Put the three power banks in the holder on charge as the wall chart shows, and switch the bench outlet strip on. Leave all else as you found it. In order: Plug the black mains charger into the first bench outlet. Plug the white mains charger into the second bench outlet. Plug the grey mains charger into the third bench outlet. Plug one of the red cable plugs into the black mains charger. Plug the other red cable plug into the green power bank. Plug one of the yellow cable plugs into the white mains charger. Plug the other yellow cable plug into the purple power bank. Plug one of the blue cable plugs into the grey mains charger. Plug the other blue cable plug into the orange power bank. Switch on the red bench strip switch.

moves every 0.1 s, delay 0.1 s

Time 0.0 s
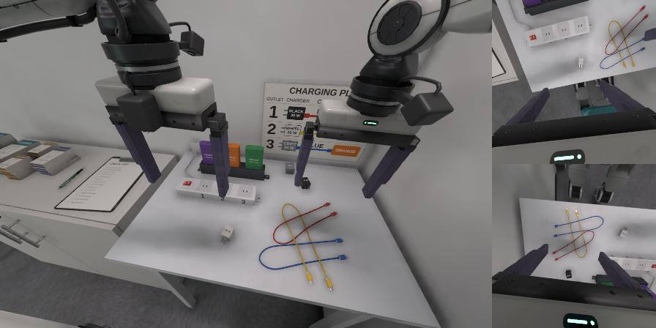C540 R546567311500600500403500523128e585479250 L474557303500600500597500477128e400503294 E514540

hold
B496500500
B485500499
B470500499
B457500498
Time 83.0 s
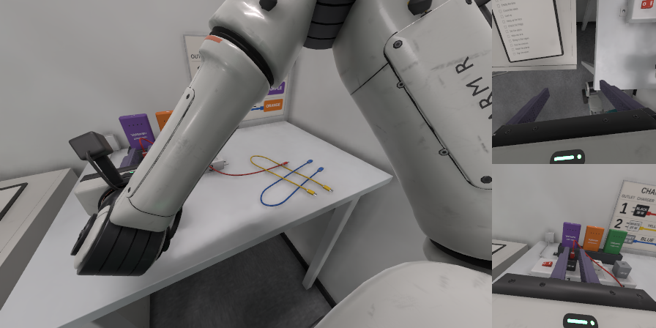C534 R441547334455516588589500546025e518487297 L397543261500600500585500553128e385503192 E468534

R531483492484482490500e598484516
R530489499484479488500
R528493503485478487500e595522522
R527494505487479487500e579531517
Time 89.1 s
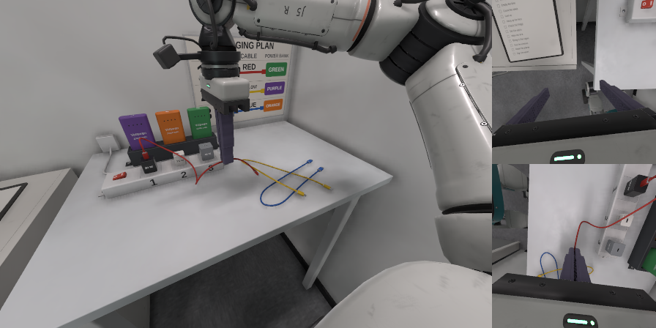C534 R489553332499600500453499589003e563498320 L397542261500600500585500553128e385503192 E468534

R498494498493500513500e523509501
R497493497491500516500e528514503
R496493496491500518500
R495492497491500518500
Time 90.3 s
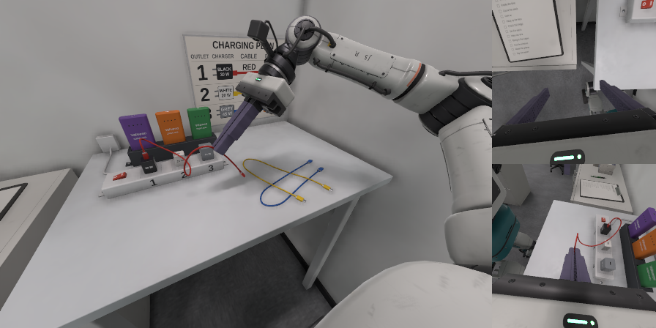C534 R485544328436570468454499589003e592521321 L397543261500600500585500553128e385503192 E468534

hold
hold
hold
hold
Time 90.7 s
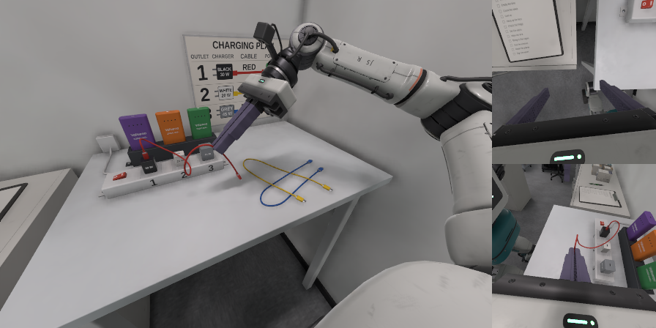C534 R484544328434567467454499589003e594523320 L397543261500600500585500553128e385503192 E468534

hold
R499504498501500497500
R497508496503499493500
R496512495506499488500e485483503
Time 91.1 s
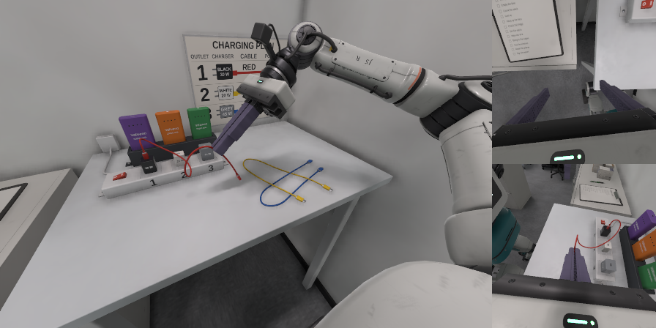C534 R484545327436570467454500589003e593522321 L397543261500600500585500553128e385503192 E468534

R496515495508500485500
R496516494509500484500
R495517494509499484500
R495517494509499484500
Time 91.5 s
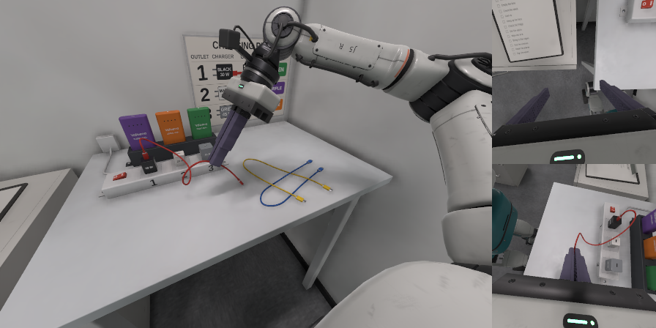C534 R482552325454585476453500588003e585514322 L397543261500600500585500553128e385503192 E468534

R495518494509500484500
R494520494509500484500
R493522492508499484500e464480498
R491524491508499485500
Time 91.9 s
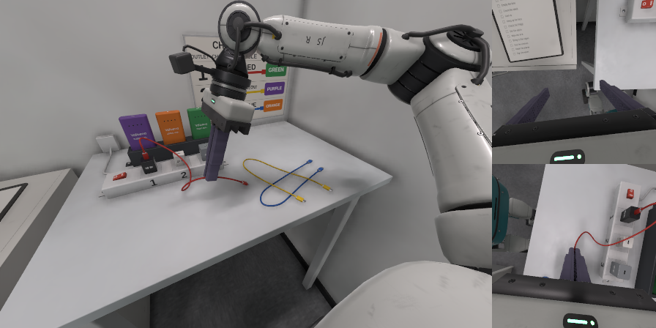C534 R480560322476596488452499588003e572506323 L397543261500600500585500553128e385503192 E468534

R490525490508499486500
R491523491506499489500
R493518493505499492500
R495512495503500495500
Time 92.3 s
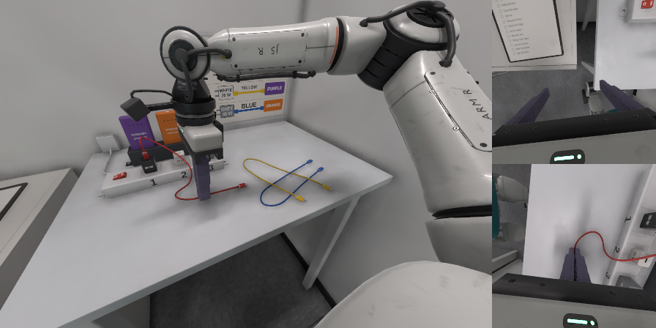C534 R476570318496600498451500587003e555500322 L397543261500600500585500553128e385503192 E468534

R497508497502500497500
hold
hold
hold
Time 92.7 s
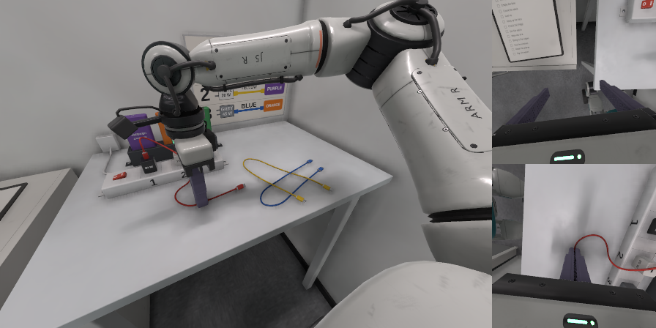C534 R475573317500600501451499587003e550499321 L397542261500600500585500553128e385503192 E468534

hold
hold
hold
hold
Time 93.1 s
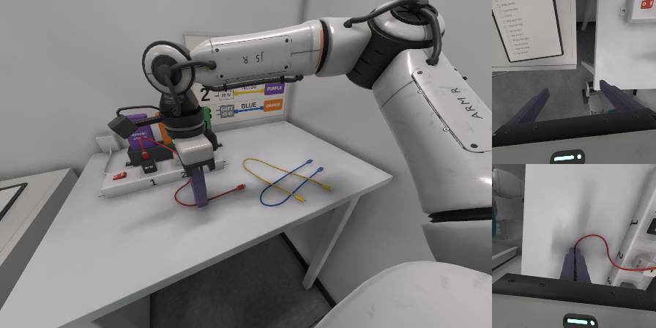C534 R475573317500600501450499587003e550500321 L397542261500600500585500553128e385503192 E468534

hold
hold
hold
hold
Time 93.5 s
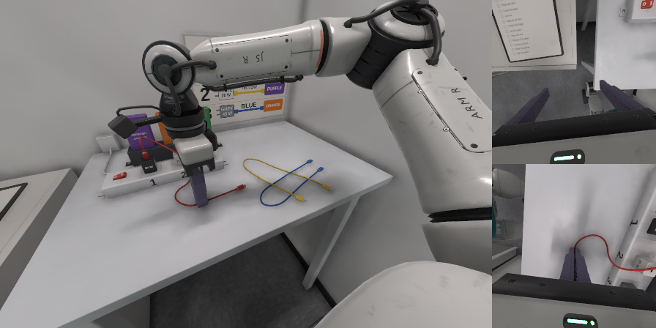C534 R475573317500600500450499587003e550500321 L397542261500600500585500553128e385503192 E468534

hold
hold
hold
R500500500500500500529
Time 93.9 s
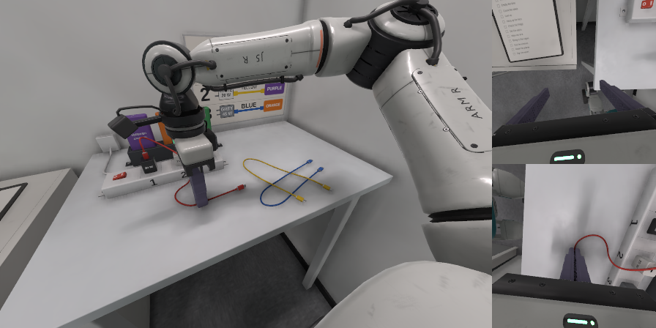C534 R475573317500600500451499587003e550500321 L397542261500600500585500553128e385503192 E468534

hold
hold
hold
hold
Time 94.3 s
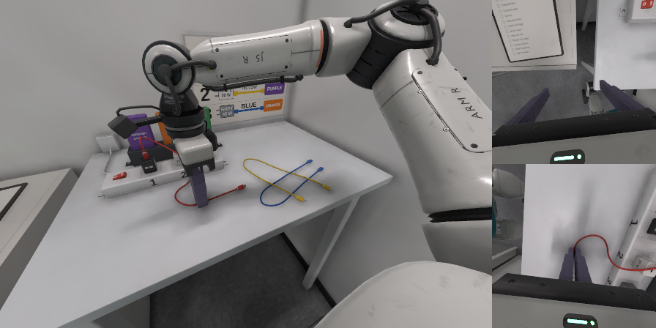C534 R475573317500600500451499587015e550500321 L397542261500600500585500553128e385503192 E468534

hold
hold
R501496500
R504489502
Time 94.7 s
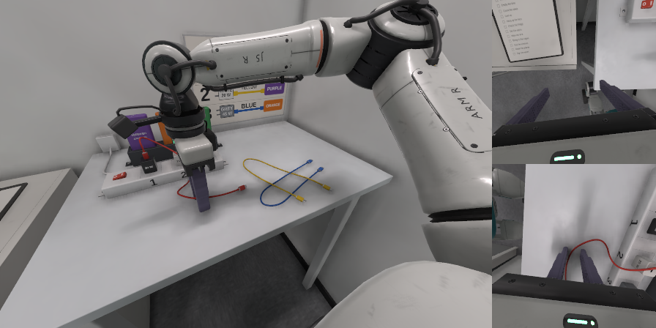C534 R475573317500600500450499587032e550499321 L397542261500600500585500553128e385503192 E468534

R511484506501500499500
R520483511501500497500
R526487515501501497500e518496497
R529494517501501496500
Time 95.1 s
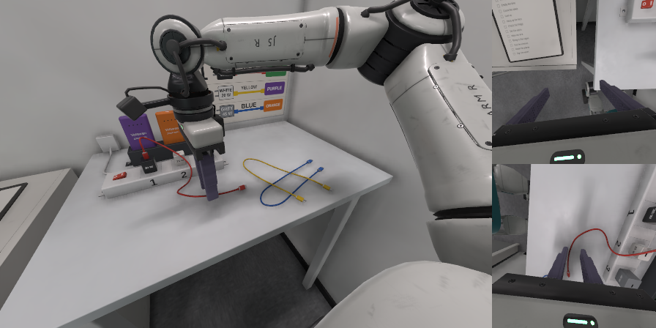C534 R481566320502600501451500587032e554498321 L397543261500600500585500553128e385503192 E468534

R529499516502500496500
R527501514502500497500
R521500511501500497500
R513500507
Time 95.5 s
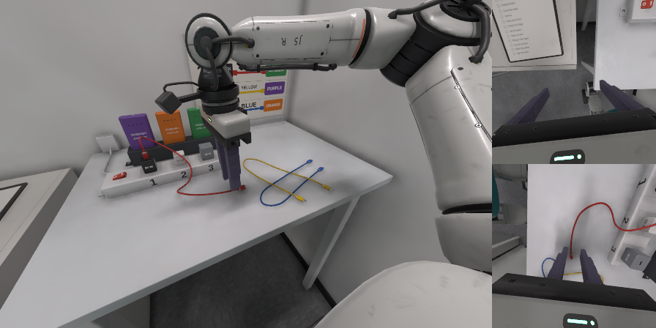C534 R493565327506600504451500587032e563499321 L397542261500600500585500553128e385503192 E468534

R506500504
hold
hold
hold
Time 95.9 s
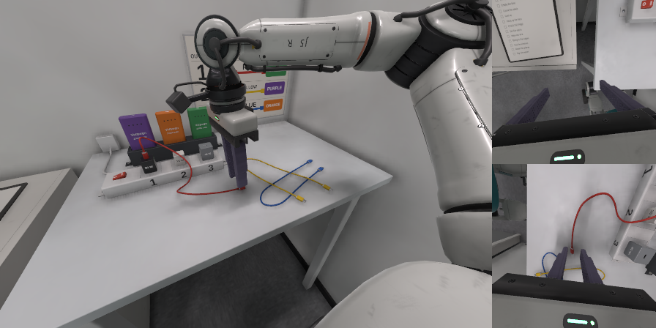C534 R496565328508600504451500587032e565500321 L397542261500600500585500553128e385503192 E468534

hold
hold
hold
R500503500500498501490
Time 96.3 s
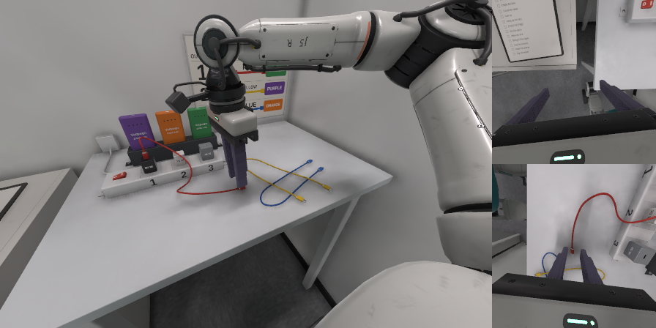C534 R495565328508600504451500587032e565500321 L397542261500600500585500553128e385503192 E468534

R501507499499495503500
R501510498498492504500
R501511498497491504500
R501512498498493503500
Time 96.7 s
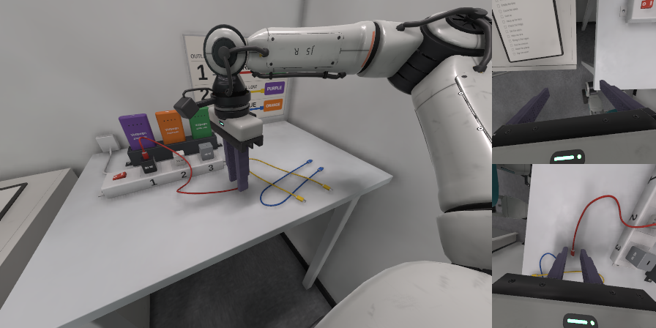C534 R496568328503600502443500582026e568502322 L397542261500600500585500553128e385503192 E468534

R500512499499496503500e507504501
R500509499
R500505500
R500503500
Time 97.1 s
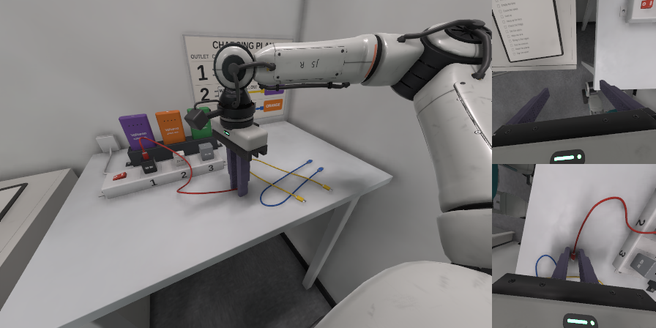C534 R496573327500600501439499579022e571504322 L397543261500600500585500553128e385503192 E468534

R500501500
R500501500499500500478
hold
hold
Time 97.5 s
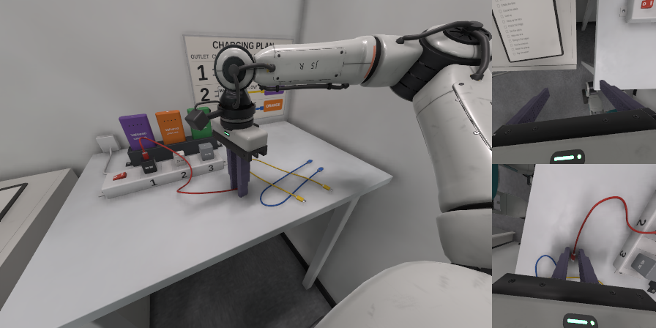C534 R496573327500600500439500579022e571505323 L397543261500600500585500553128e385503192 E468534

hold
hold
hold
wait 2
R500489500500501501500
